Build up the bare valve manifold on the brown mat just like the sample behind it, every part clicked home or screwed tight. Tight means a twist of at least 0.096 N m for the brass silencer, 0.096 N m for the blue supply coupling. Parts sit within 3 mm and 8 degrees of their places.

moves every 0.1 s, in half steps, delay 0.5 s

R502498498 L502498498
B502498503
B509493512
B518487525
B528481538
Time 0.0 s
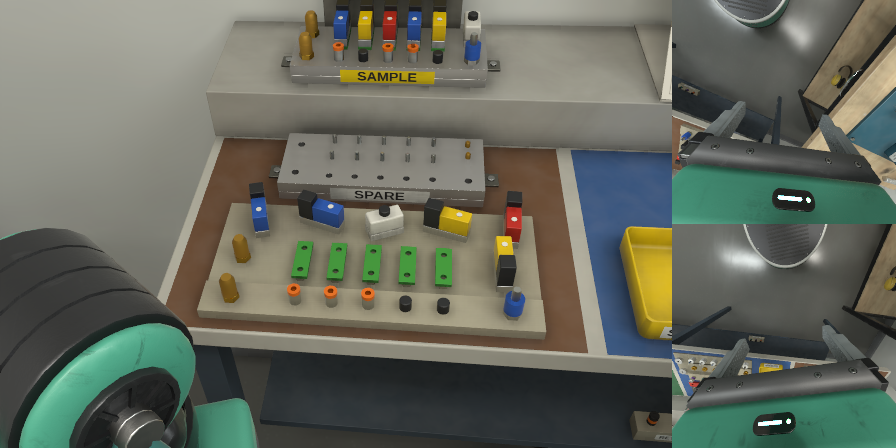C546 R575595284501600500402501480110e661569303 L474607283500600499402500480110e419589219

B536476548
B543471557
B548468564
B553465571
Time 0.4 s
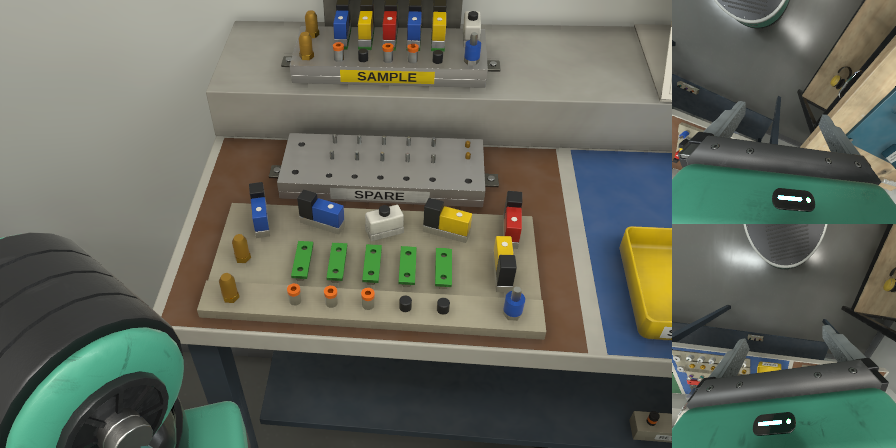C546 R574595285501600500403501478110e660569306 L473606283500600500403500477110e419589218

B555465573
B556464575
B555465574
B553465572
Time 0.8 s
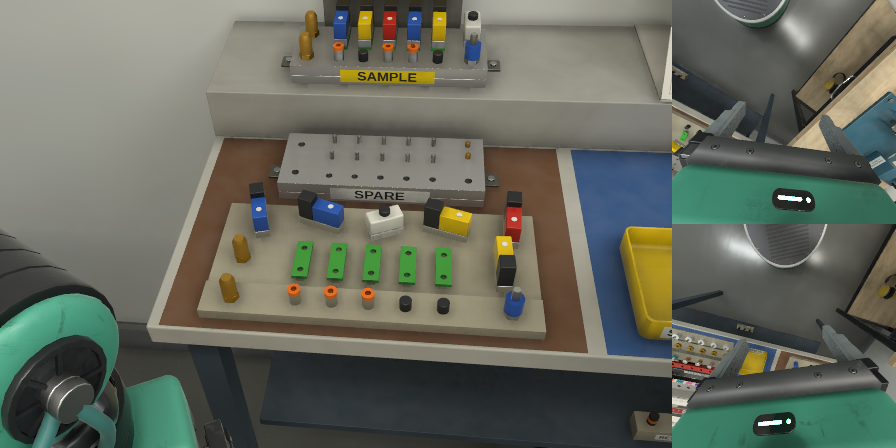C546 R565595303501600500407501463110e648569333 L465607285500600499407500463110e421589213

B549468565
B543472557
B536476549
B527481537
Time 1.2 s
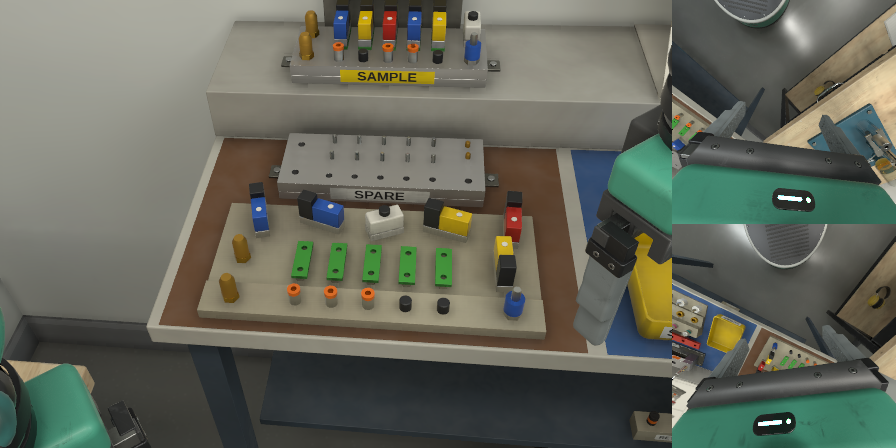C546 R547596325501600500417501444110e622569371 L454607285500600499418500443110e426589205

B518487525
B509494512
hold
hold
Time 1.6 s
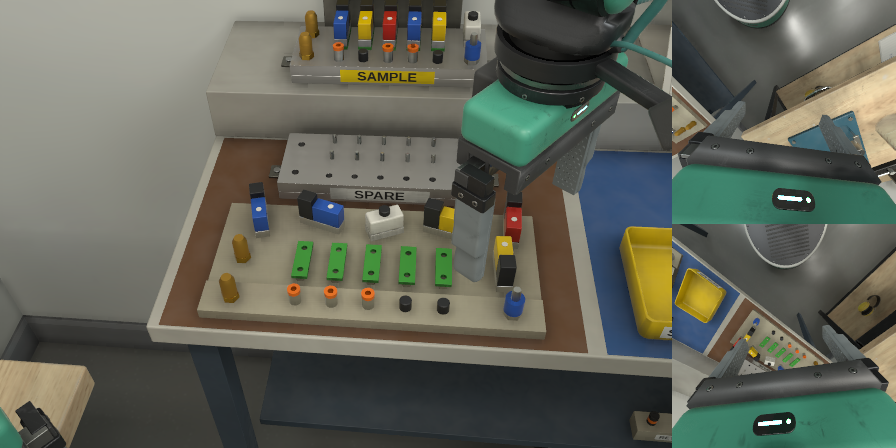C546 R528596340501600500429501429110e591569400 L444607283500600499430500429110e432589199

hold
hold
hold
hold
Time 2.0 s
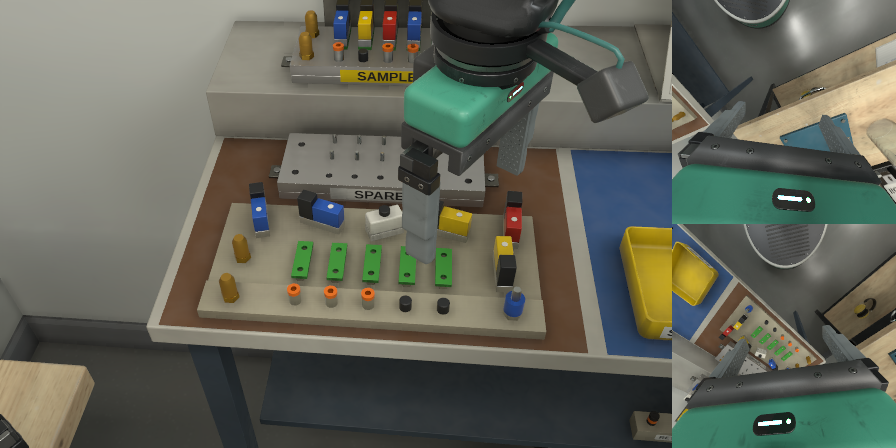C546 R521595343501600500434501425110e577569410 L441607282500600499434500425110e435588196

hold
R500500506500504500500e509492502
R498502517500510500500e520484507
R492504533500518500500e529478510
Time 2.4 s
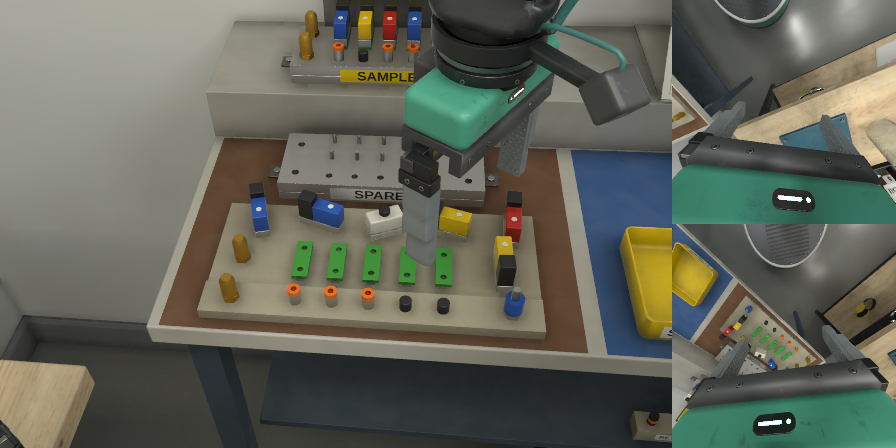C546 R521595343501600500434501425110e577569410 L440607282500600500434500425110e435589197

R489506546500526500500e536472510
R486512555500532500500e543468511
R484510561500534503500e546460508
R481510564500536503500e539476507
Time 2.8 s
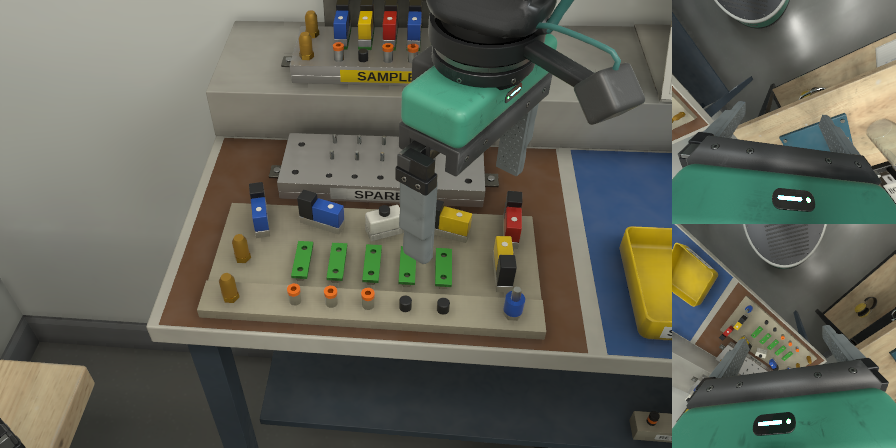C546 R521596344501600500432501427110e578568411 L441607282500600500434500425110e435589197

R484510563500536500500e524498506
R483512562500536500500e519508506
R483512562501536501500
R483510562501536501500
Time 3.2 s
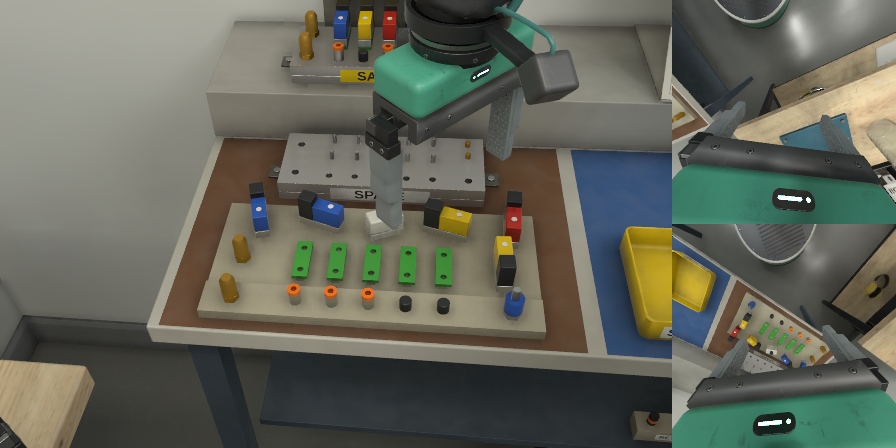C546 R517598354501600500419501442110e585562413 L441607282500600500434500425110e435588197

R483510562500536500500
R483512562499536501500
R483512562500534503500
R485510559501532501500
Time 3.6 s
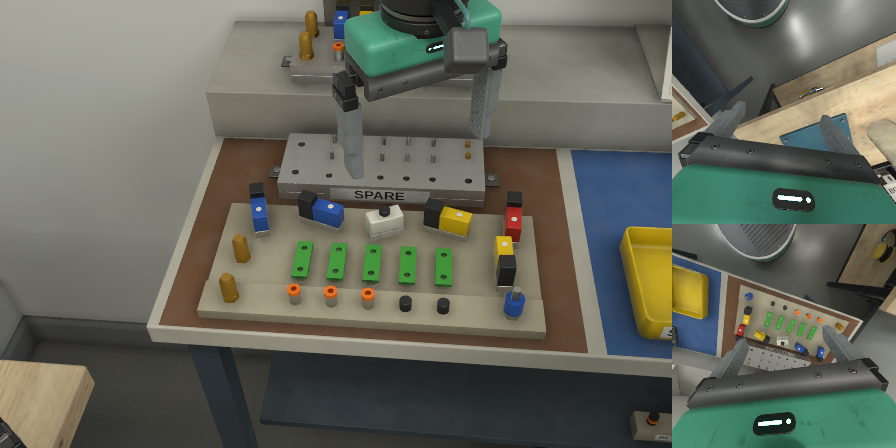C546 R513601368501600500406501466110e592560414 L441607282500600500434500425110e435588197

R488508550501530501500
R491504535501522501500
R494502522500512500500
R498500509500506500500
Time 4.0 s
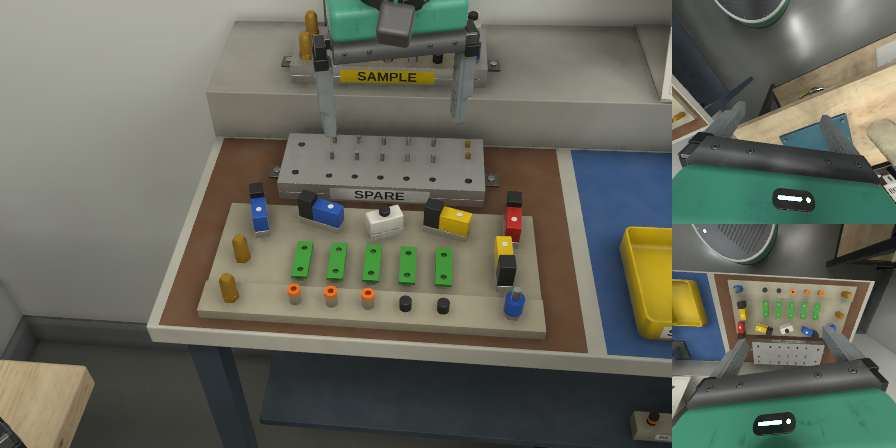C546 R509603382500600499400500492110e595562415 L441607282500600500434500425110e435588197

R500500503
hold
hold
hold
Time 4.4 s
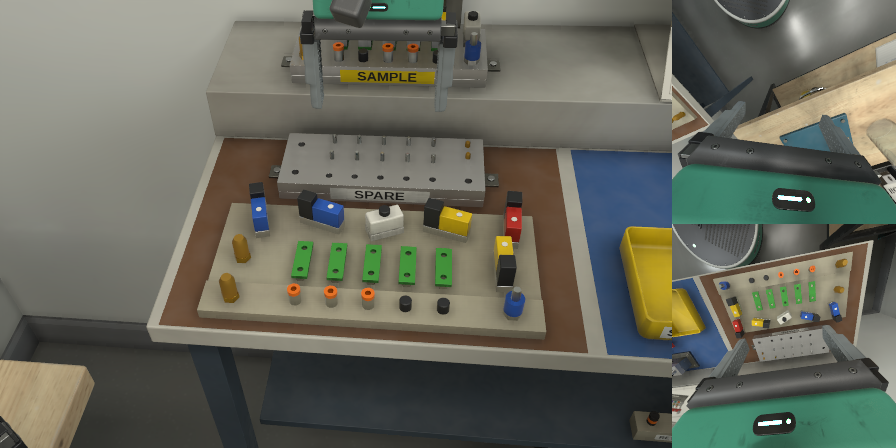C546 R506605391500600500401500511110e595563415 L441607282500600499434500425110e435588197

hold
R504496498
hold
R504496498
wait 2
R497512497500500500460
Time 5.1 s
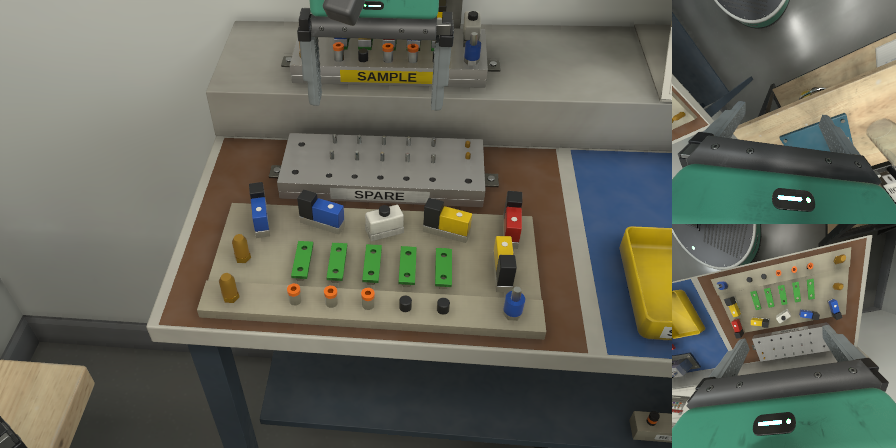C546 R506606392500600500401500513110e595563415 L441607282500600499434500425110e435588197

R490530496500500500460
R476554494500498500460
R465572491500498500460
R457578489501500501462e457532491
R454580489e454532489
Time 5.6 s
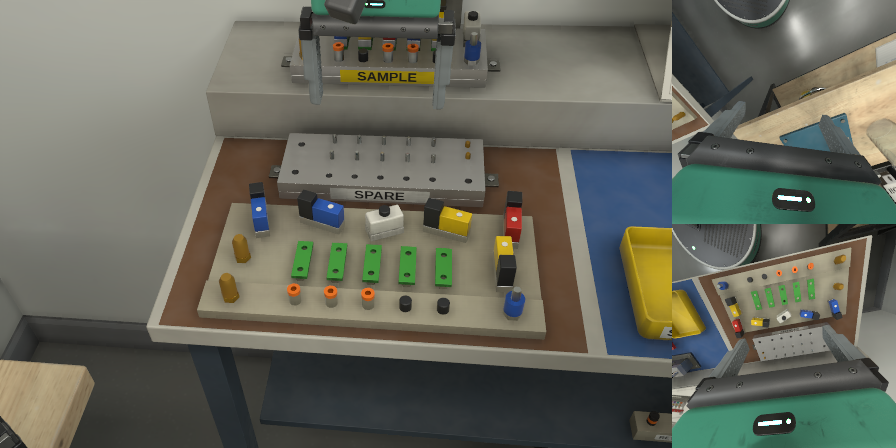C546 R506605392500600500401500513110e595563415 L441607282500600499434500425110e435588197

R454580489e451532486
R454582489500498500500e446542482
R457580489e448542481
R461576490
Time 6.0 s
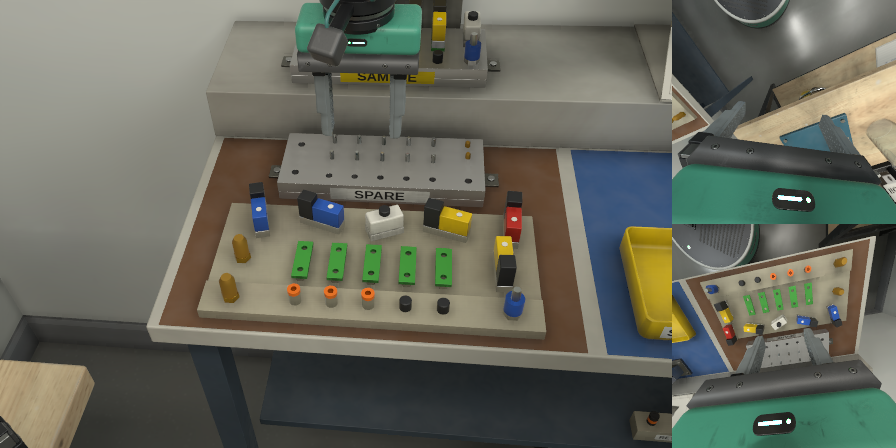C546 R501616391500600500401500512047e591568414 L441607282500600499434500425110e435589197

R473560492501500501500
R484538497
R494518498
hold
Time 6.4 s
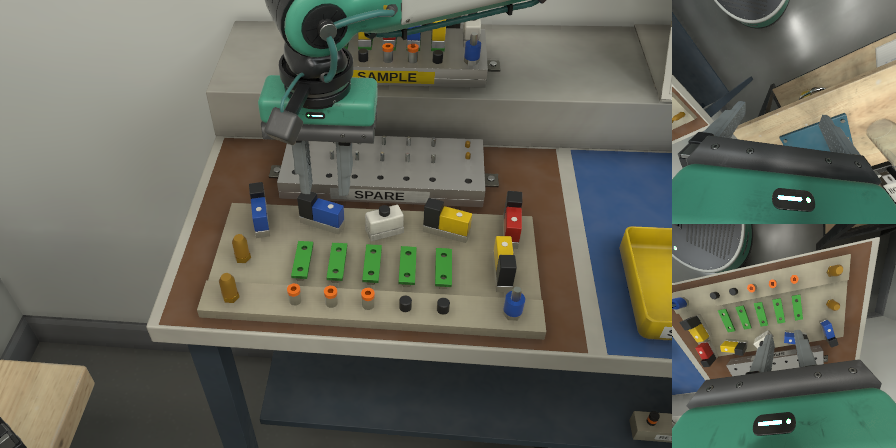C546 R490634389501600500401501511030e580575411 L441607282500600499434500425110e435588197

hold
hold
hold
R503510503
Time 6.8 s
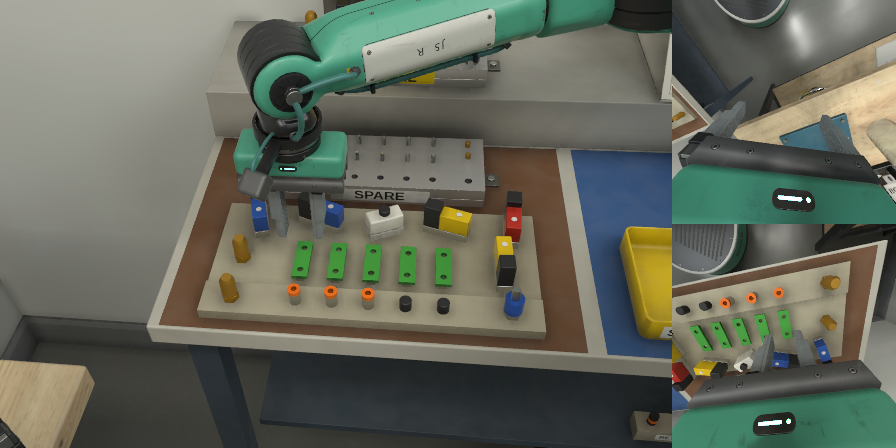C546 R483647387501600500401501511030e574581408 L440607282500600499434500425110e435588197

R503522503
R501534501
R501536499
R503534500
R503526500 L503498500
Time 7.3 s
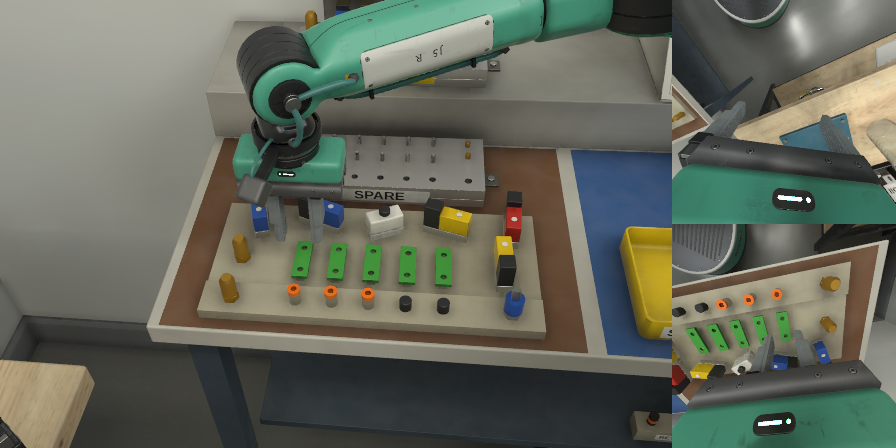C546 R483648387500600500401500511030e573582408 L440607282500600500434500425110e435588197

R503516500
R503508500
hold
hold
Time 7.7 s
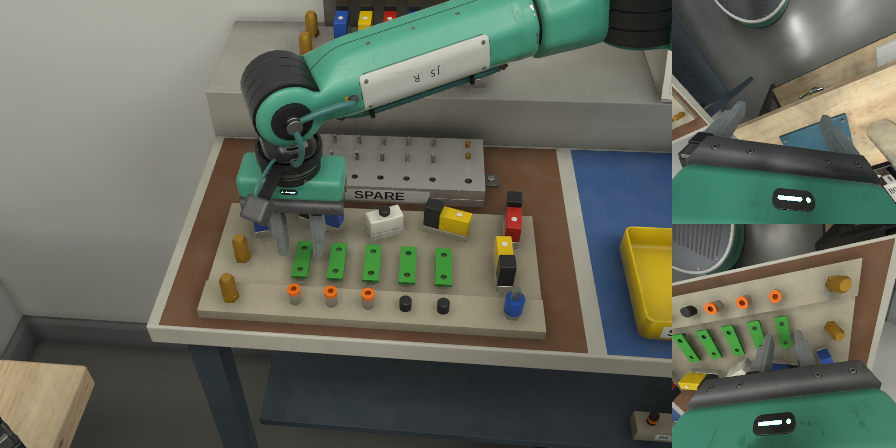C546 R483655387501600500401501511030e573585408 L440607282500600499434500425110e435589197

R503498500500498500470
hold
hold
hold
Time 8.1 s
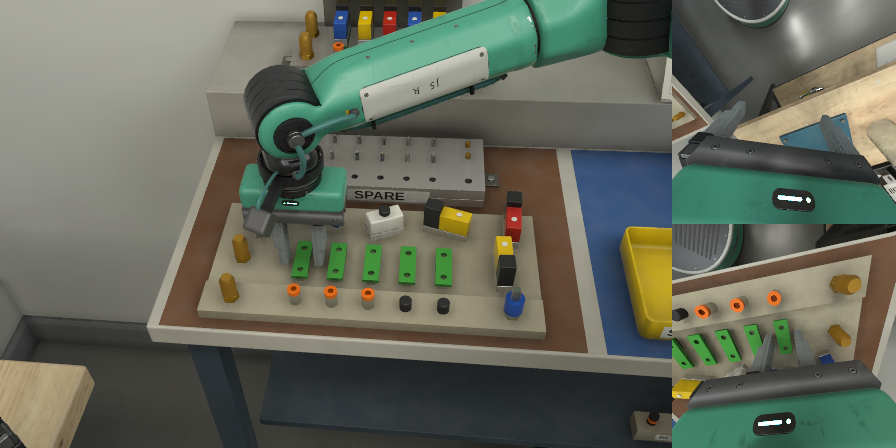C546 R483659387500600500401500511030e573587407 L440607282500600500434500425110e435589197

R503496500
R503482503
R503464508
R507440525
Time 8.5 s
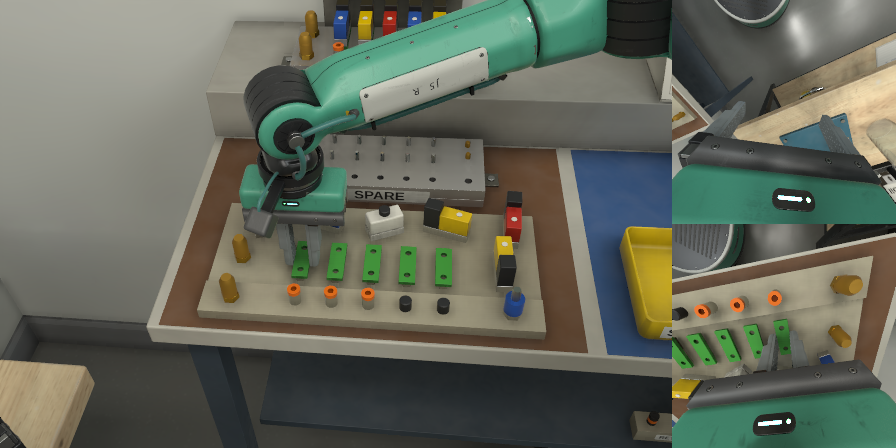C546 R483659387501600500401501510018e573587407 L440607282500600500434500425110e435589197

R513428543
R516440567
R518468582
R520486592
R520496592
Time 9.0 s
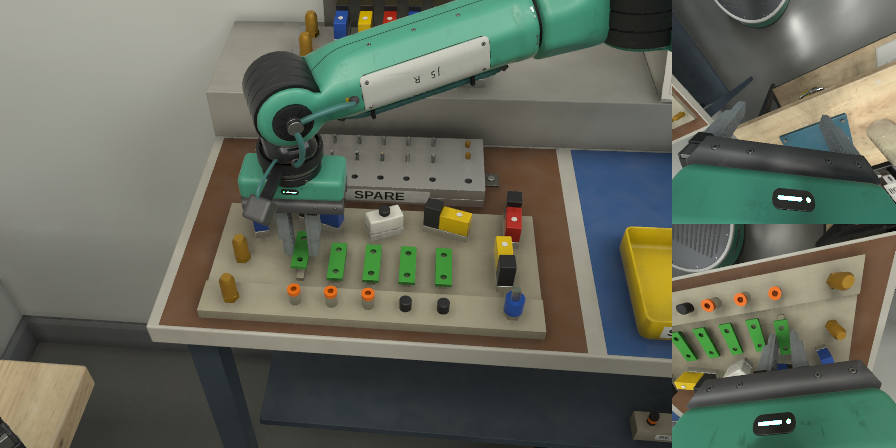C546 R483654389501600500401501510018e573586408 L440607282500600500434500425110e435589197

R520498592
R521498591
R521506585
R517516574501500501500
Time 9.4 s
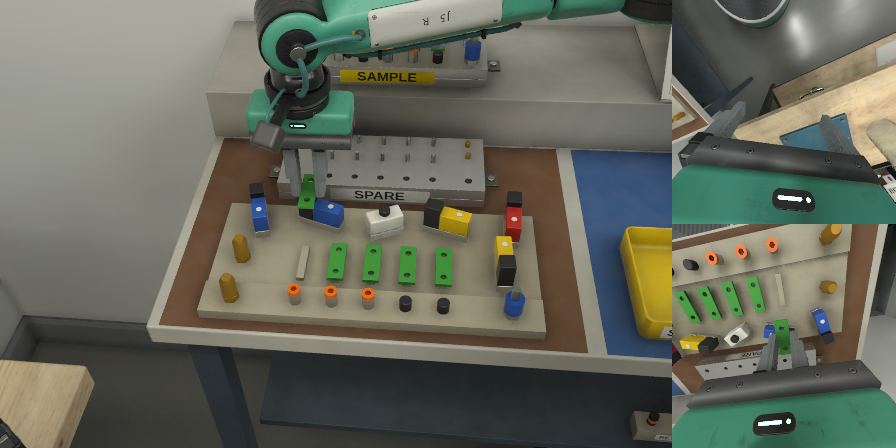C546 R486644404501600500401501510018e578580410 L441607282500600500434500425110e435589197

R513526554
R509528535
R505518515
hold
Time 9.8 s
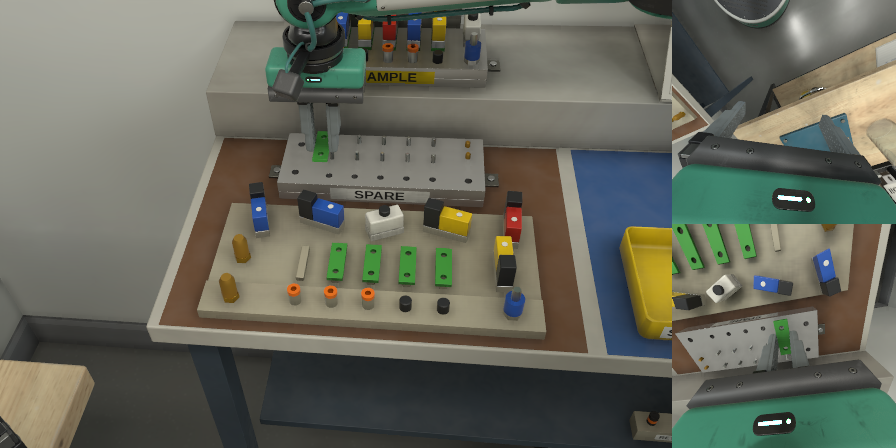C546 R490644424501600500401501510018e582580412 L441607282500600500434500425110e435589197

hold
hold
R503500500
hold
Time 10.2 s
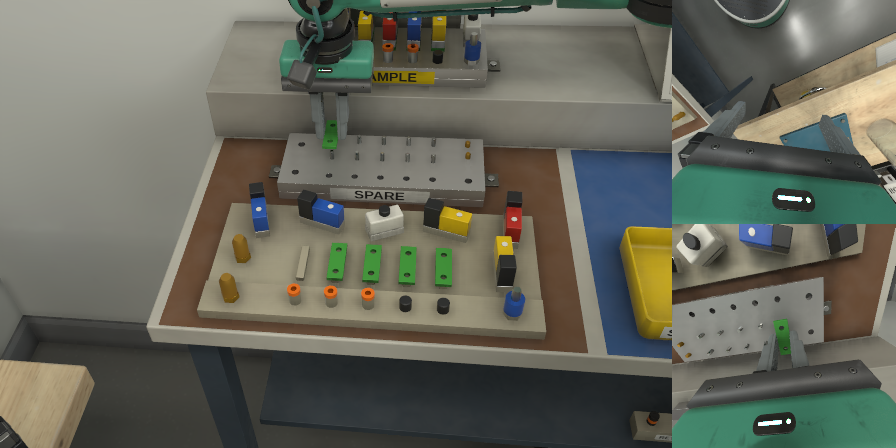C546 R492649434501600500401501510018e582582412 L441607282500600499434500425110e435589197

R503500500
hold
hold
R501504499
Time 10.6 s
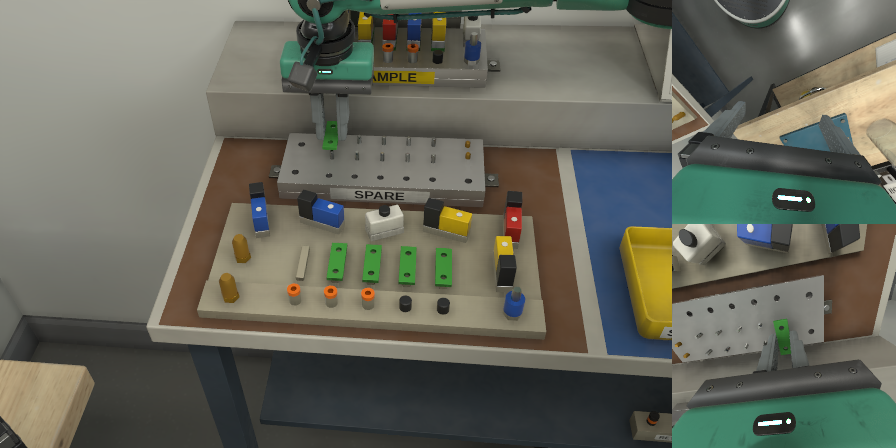C546 R492650434500600500401500510018e582582412 L441607282500600500434500425110e435588197

R504510498
R504514498
R504512498
R501510499
R501510499
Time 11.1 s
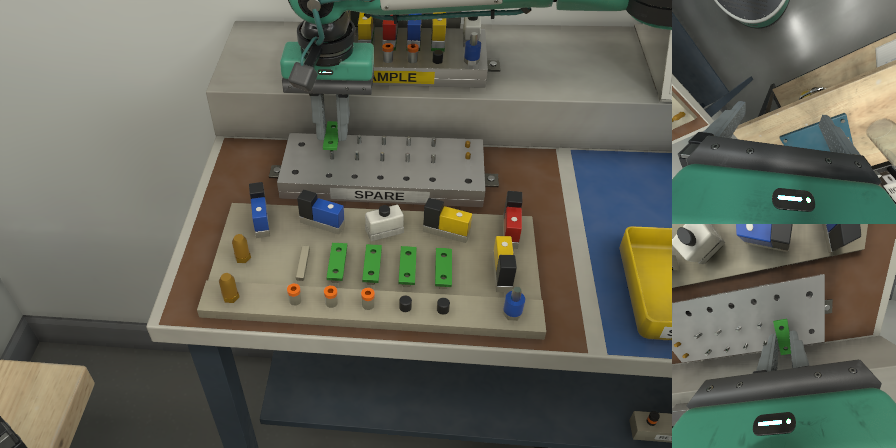C546 R492650434500600500401500510018e582583412 L441607282500600499434500425110e435589197

R501512499
R503510500
R503506500
hold
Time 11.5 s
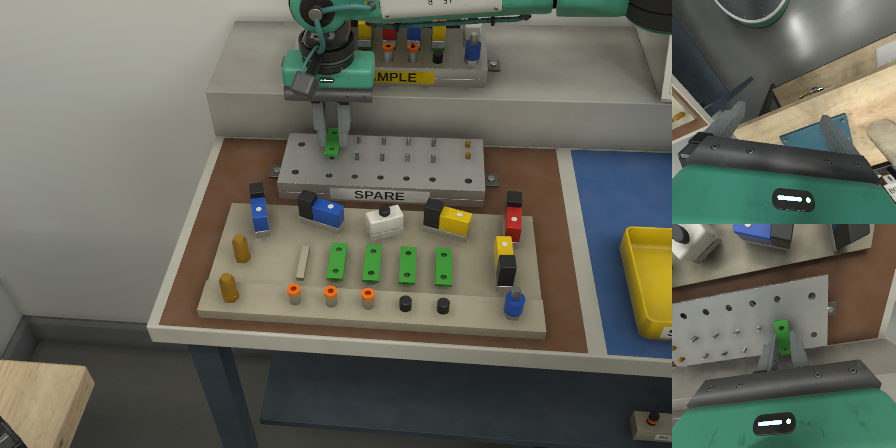C546 R493653434500600500401500510018e582584411 L441607282500600499434500425110e435589197

hold
hold
R501500499500500500515
R501500499500500500505
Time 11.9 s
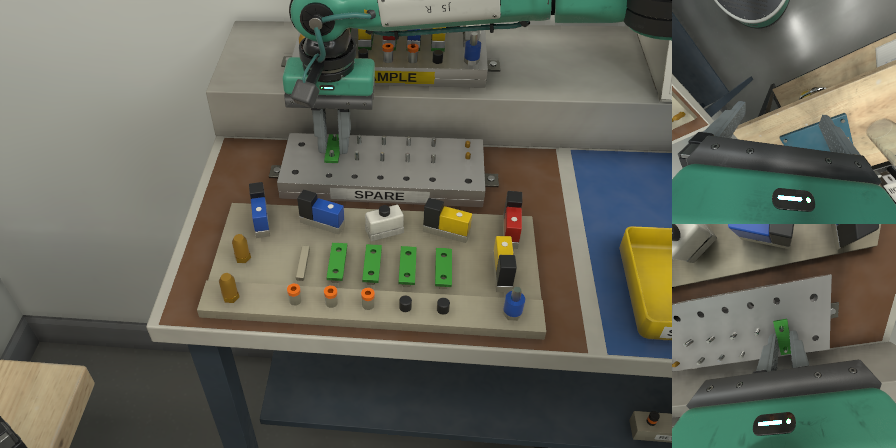C546 R493656434500600500401500510018e582585411 L441607282500600499434500425110e435589197

hold
R503500500
R503492497
R502476494
R502462483500500500507
R503458463
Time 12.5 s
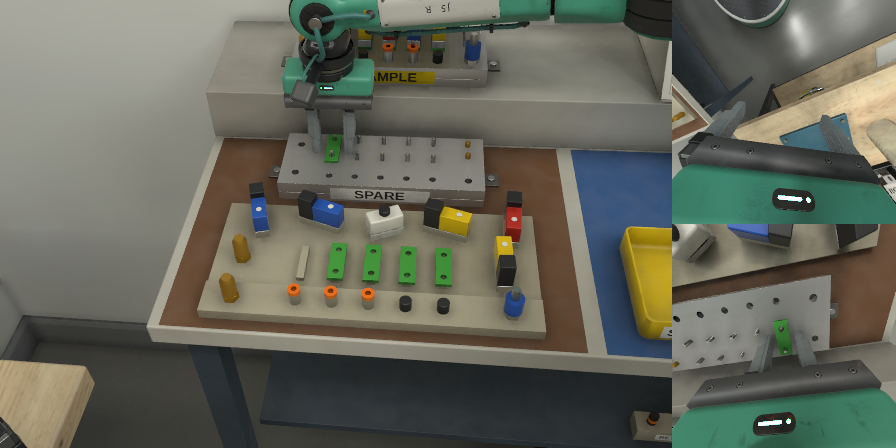C546 R493656434501600500401501510029e582585411 L441607282500600499434500425110e435589197

R505470440
R505486422
R503496409e501494501
R503498406
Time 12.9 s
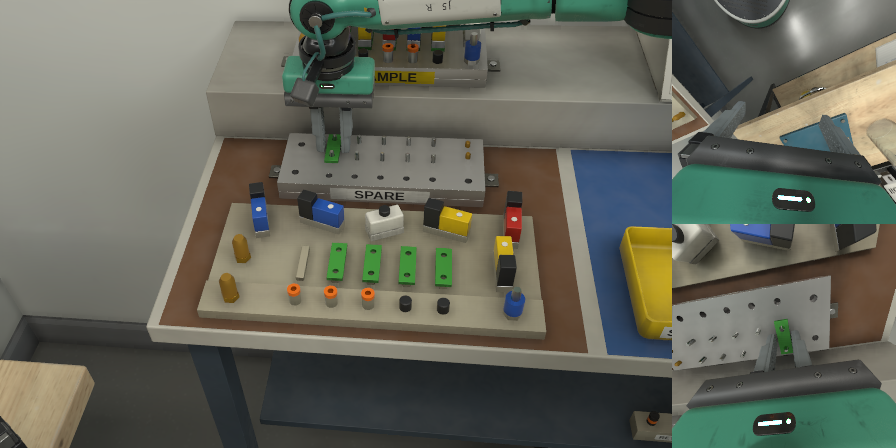C546 R493654434501600500401501510023e582584411 L440607282500600499434500425110e435589197

R504498405
R505500403
R505500406
R505498413
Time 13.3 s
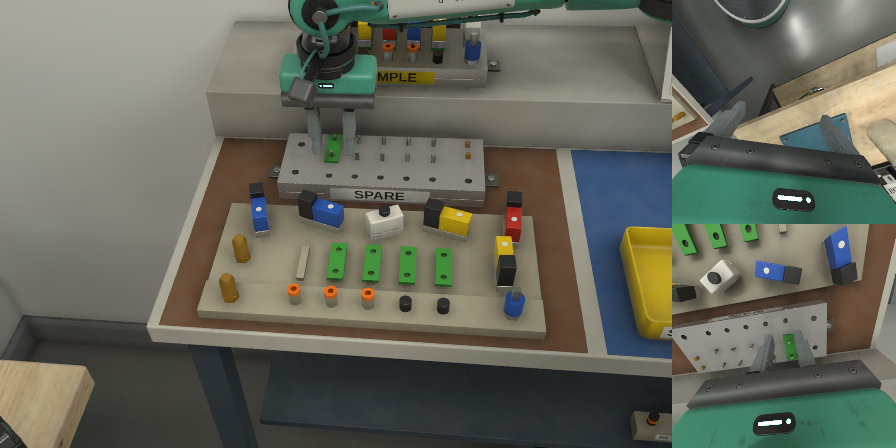C546 R493648422500600501401500510030e585582413 L441607282500600500434500425110e435589197

R504498432
R503498454
R504500474
R504500490
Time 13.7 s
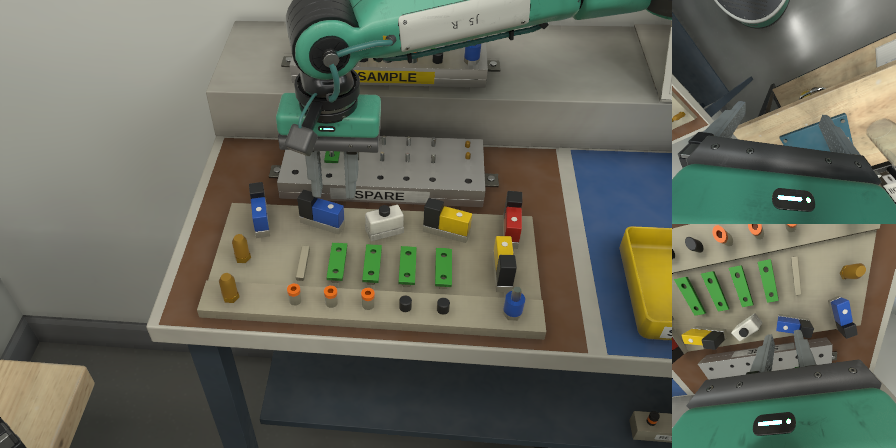C546 R493648402500600501401500510030e585581413 L441607282500600499434500425110e435589197

hold
hold
hold
hold
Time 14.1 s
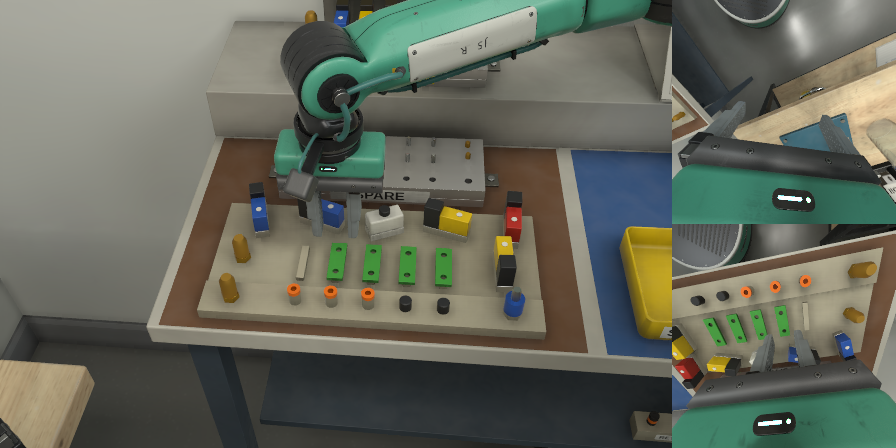C546 R494648387500600501401500510030e583582412 L440607282500600500434500425110e435589197

R501496501
hold
R501496499
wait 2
R503510500
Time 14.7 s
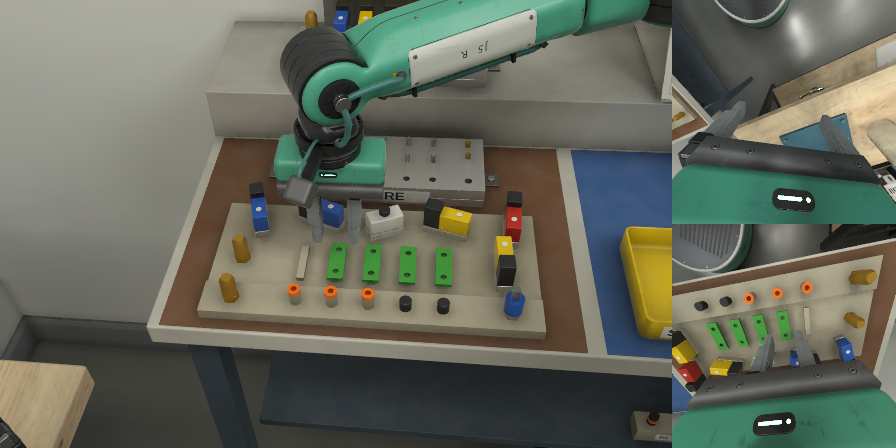C546 R494648386501600500401501510030e583582412 L440607282500600499434500425110e435589197

R501524499500502500500
R501534499
R501538499
R503534500
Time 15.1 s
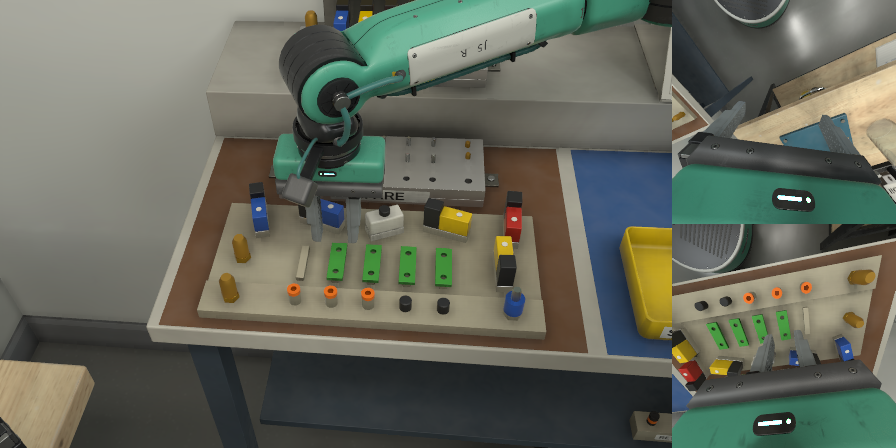C546 R494648386501600500401501510030e582582412 L440607282500600499434500425110e435589197

R503526500
R503518500
R503510500
hold
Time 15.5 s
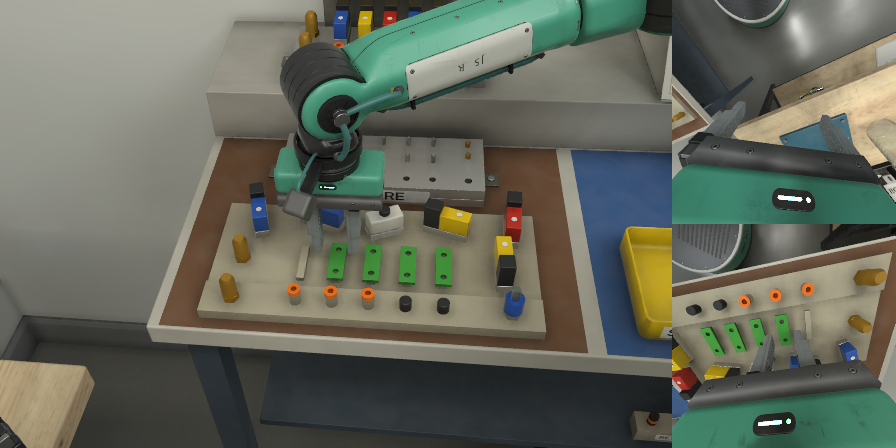C546 R493653386501600500401501511030e582584411 L440607282500600499434500425110e435589197

hold
R501498499500500500470
hold
hold
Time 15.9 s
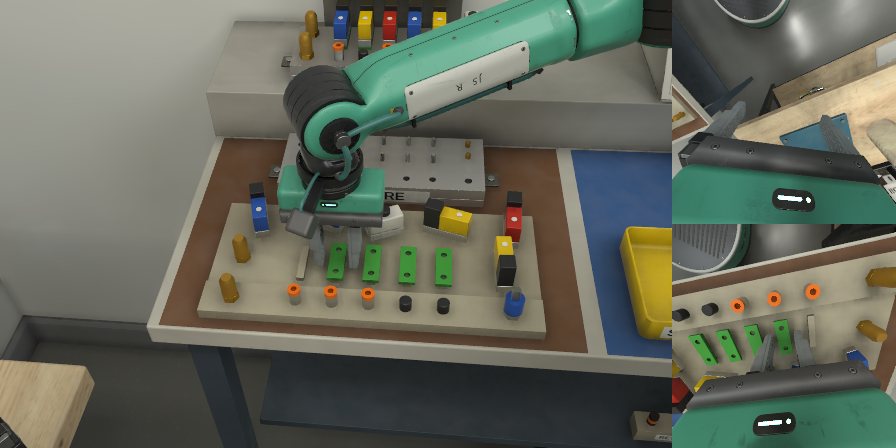C546 R494659386501600500401501511030e582587411 L441607282500600500434500425110e435589197

hold
R503496500
R503482500
R503464500
R503444500
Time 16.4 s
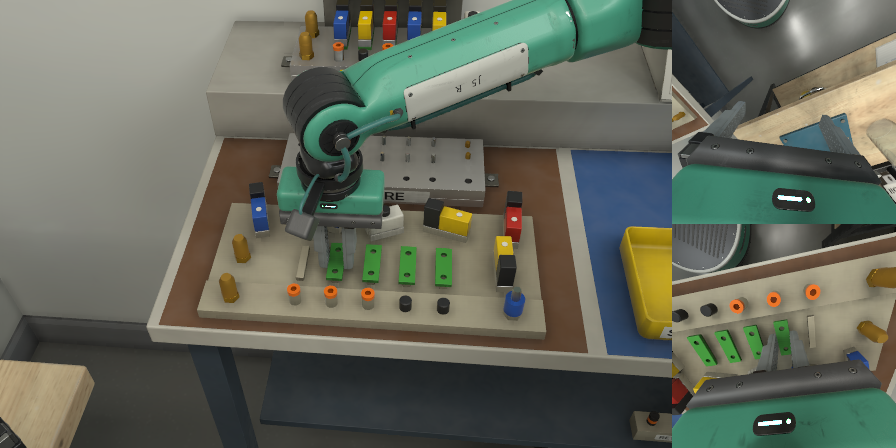C546 R493659386501600500401501511018e582587411 L440607282500600499434500425110e435589197

R503434500
R504450511
R507474528
R512492553
R513498576
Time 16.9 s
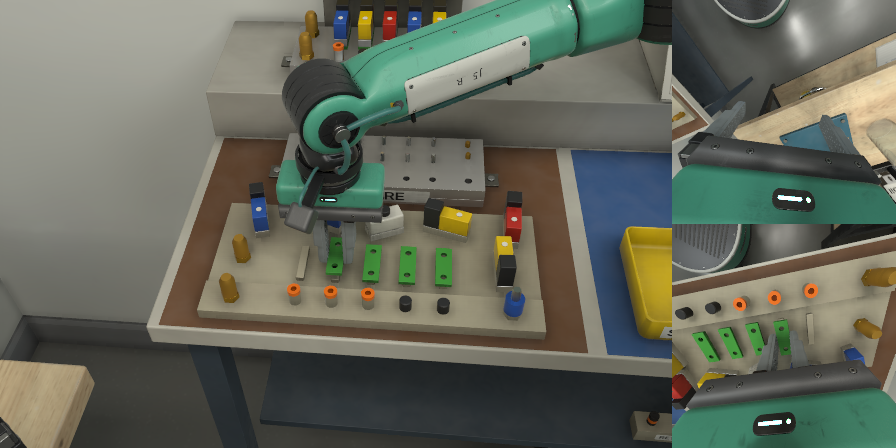C546 R493655386501600500401501511018e582586411 L440607282500600499434500425110e435589197

R517498592
R518498601
R519498602
R519500605e516494503
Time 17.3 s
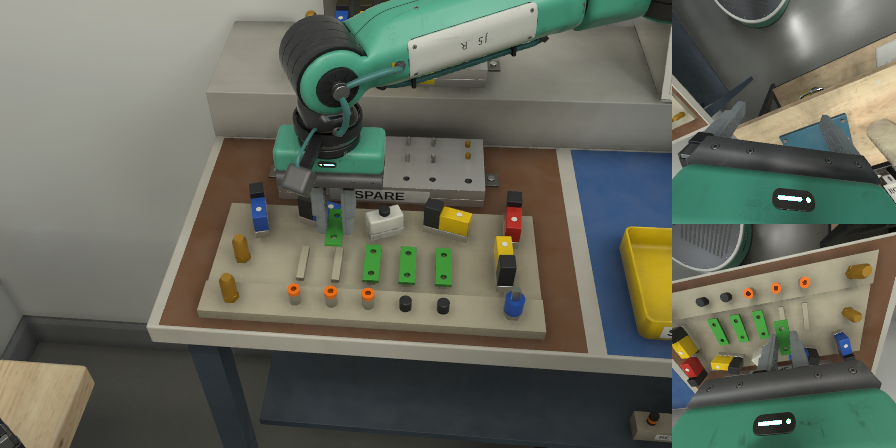C546 R494646389501600500401501511018e583581412 L440607282500600500434500425110e435589197

R517502595
R514506584
R512518562
R509524538
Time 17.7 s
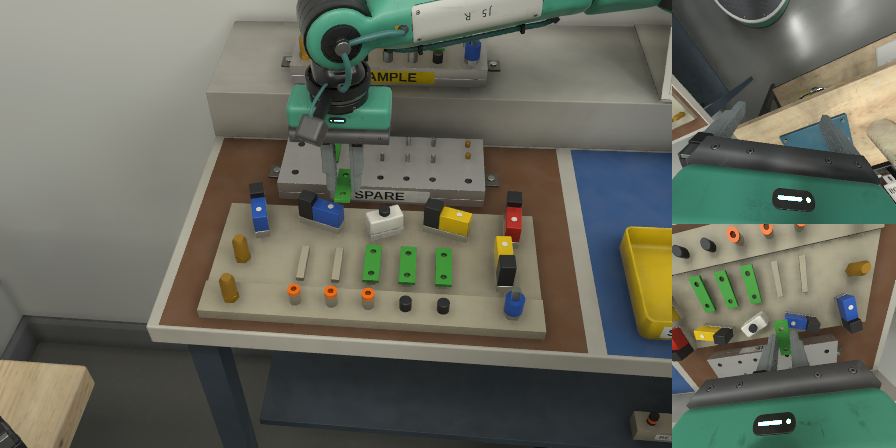C546 R497645407501600500401501511018e589581414 L441607282500600499434500425110e435589197

R505516518
hold
hold
hold
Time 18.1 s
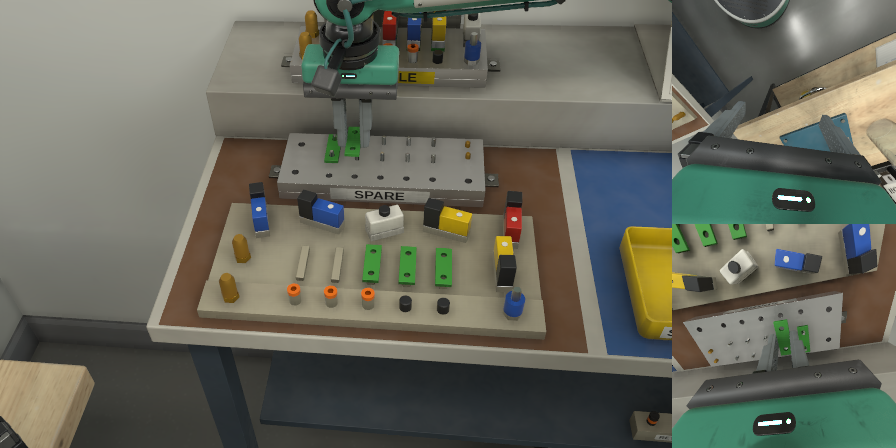C546 R500646428501600500401501511018e591580414 L441607282500600499434500425110e435589197

hold
hold
R503504497
R503510497
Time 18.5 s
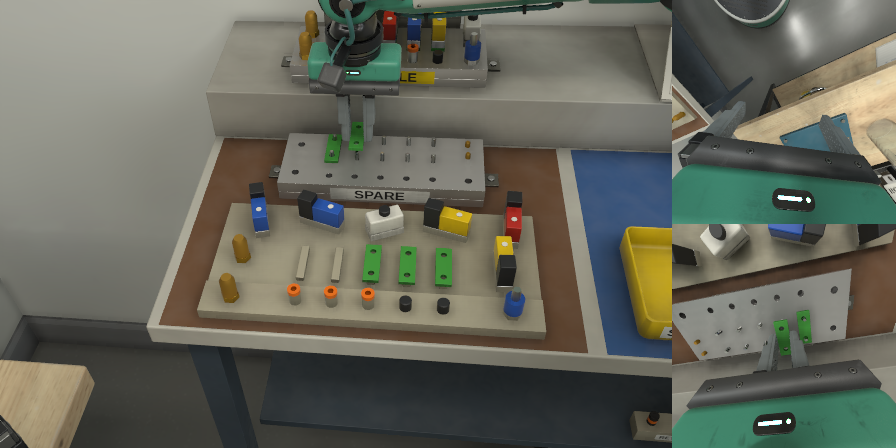C546 R501650433501600500401501511018e591582414 L441607282500600499434500425110e435589197

R504514498
R503512500
R501512499
R501512499
R501512499
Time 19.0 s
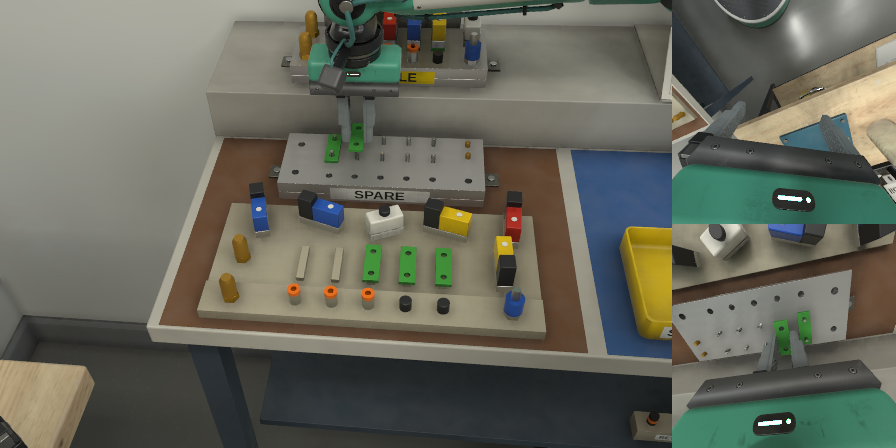C546 R501651433501600500401501511018e591582414 L441607282500600499434500425110e435589197

R501510499
hold
hold
hold
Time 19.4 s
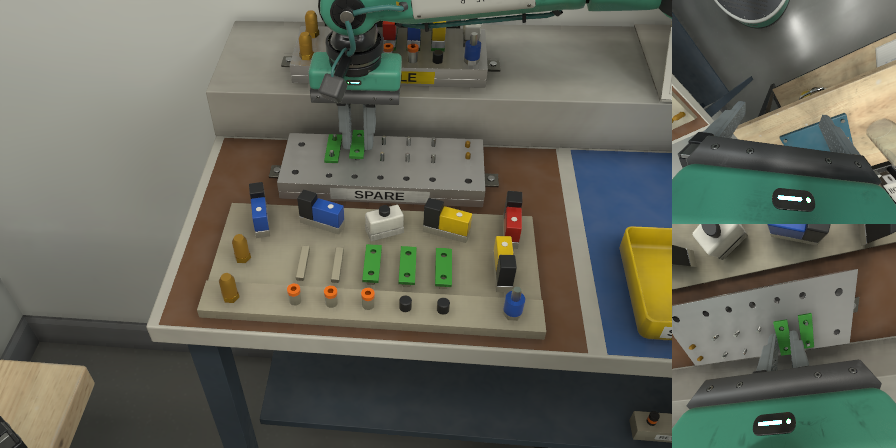C546 R501654433501600500401501511018e591583414 L441607282500600499434500425110e435589197

hold
R503500497500500500514
R503500497500500500505
R503500500
hold
R503490500
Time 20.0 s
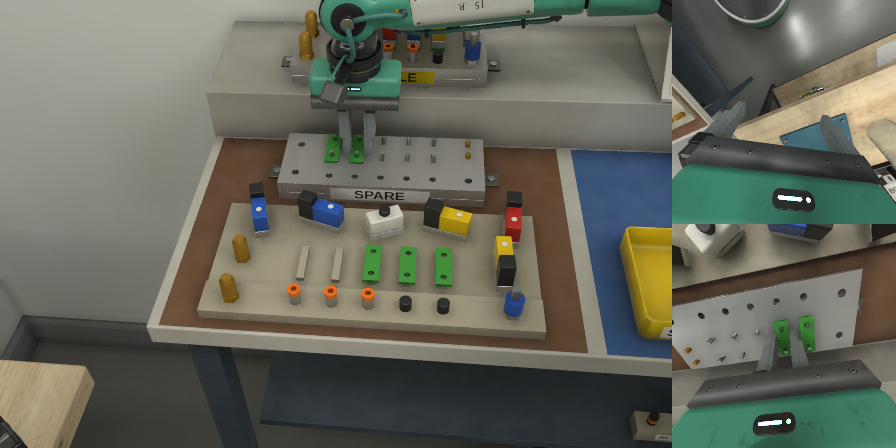C546 R501656433501600500401501511018e591584414 L441607282500600499434500425110e435589197

R503476500
R501462493499500501507
R502458480
R504468459
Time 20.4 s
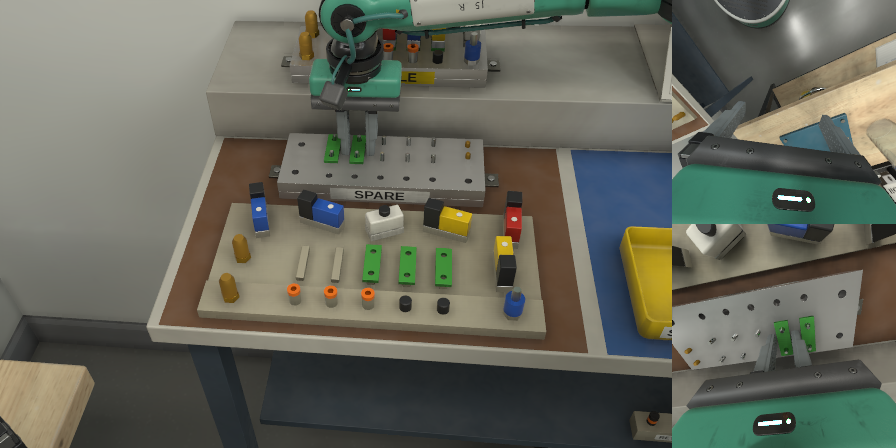C546 R501656433501600500401501511023e591584414 L441607282500600500434500425110e435589197

R506486433
R507496413
R509498399
R509498393
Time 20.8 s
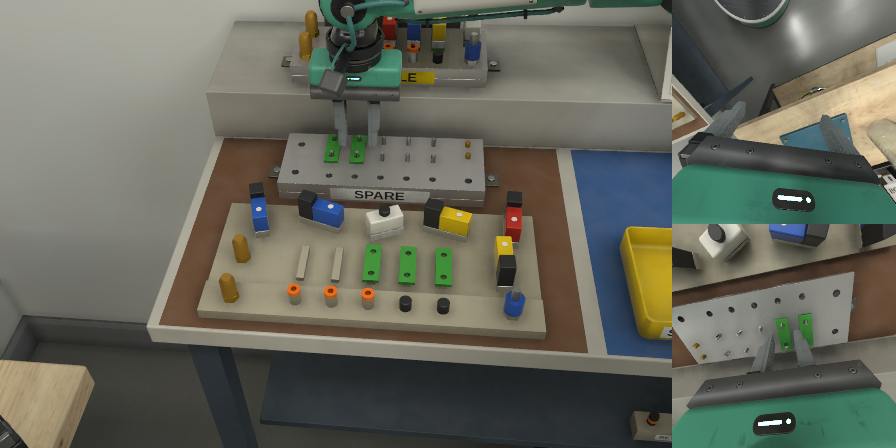C546 R501650432501600499401501511030e592583414 L441607282500600499434500425110e435589197

R509498393
R509500396e484500497
R508500403e480500496
R507498423e480500496
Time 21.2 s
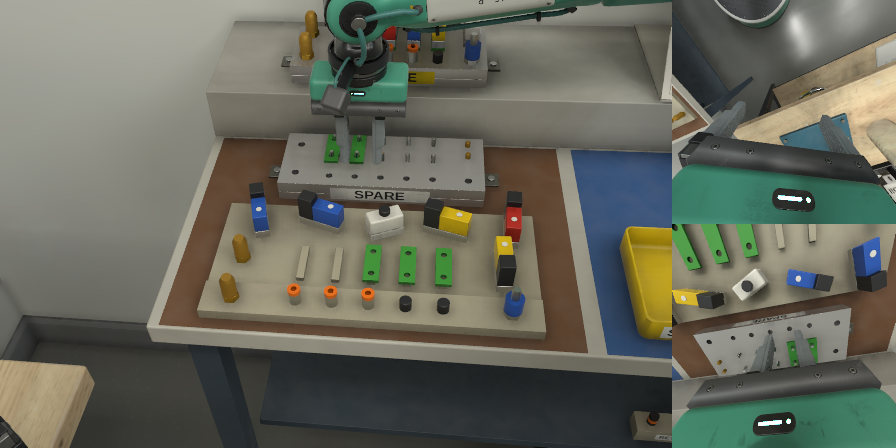C546 R502648417500600500401500511030e594581415 L441607282500600499434500425110e435589197

R505498449
R504498471500498500500
hold
R501498499
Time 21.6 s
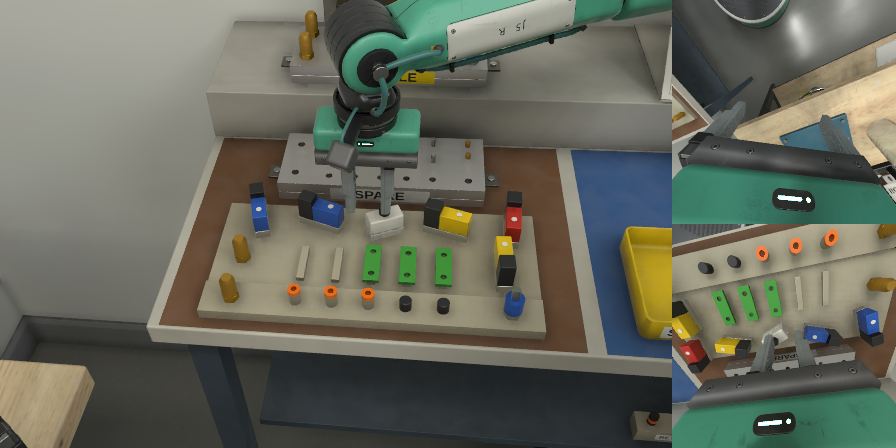C546 R504648394500600500401500511030e594581415 L441607282500600499434500425110e435589197

hold
hold
R503512500
R501524501500502500500
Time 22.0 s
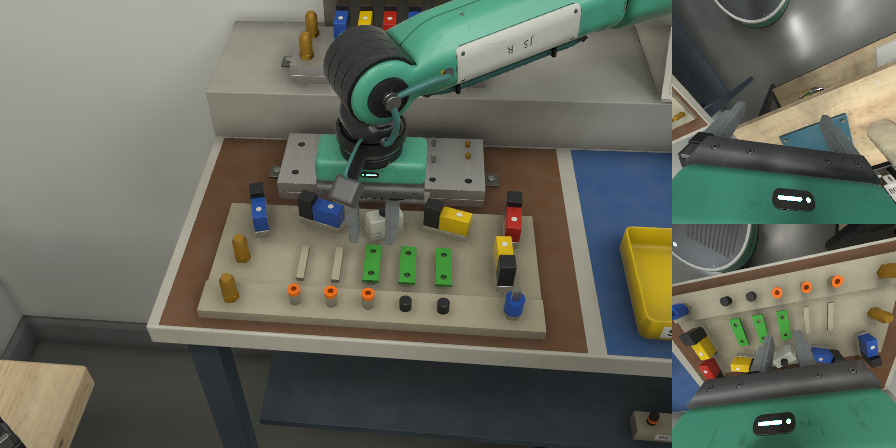C546 R504648385500600500401500510030e592581414 L440607282500600499434500425110e435588197

R500534500
R501538499
R504536498
R503528500
R501518499
